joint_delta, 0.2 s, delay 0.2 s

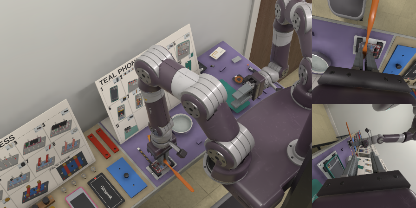R joints 31 56 53 84 -120 -83 80, 272 -93 134, 0 100 -1, 1 1 100, 40. L joints 9 36 41 112 0 -10 -9, 307 228 35, 1 0 -100, 0 100 0, 12. Torso joints 802. Base. Camera -296 679 1401, 48 -35 -81, -63 -77 -4

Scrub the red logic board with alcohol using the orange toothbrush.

R500499501501500500499500 L517497514512502476481488 B500500500
